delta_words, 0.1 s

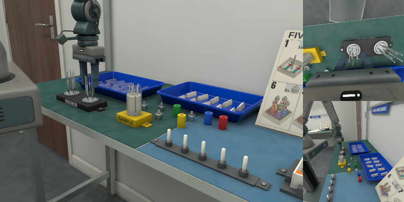R -200 219 843, -1 100 0, -75 -1 66, 46. Base. Camera 304, 1 31 95, 100 -2 0

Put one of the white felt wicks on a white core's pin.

R right 2 up 37 tipaway 1 cw 1 B500500500
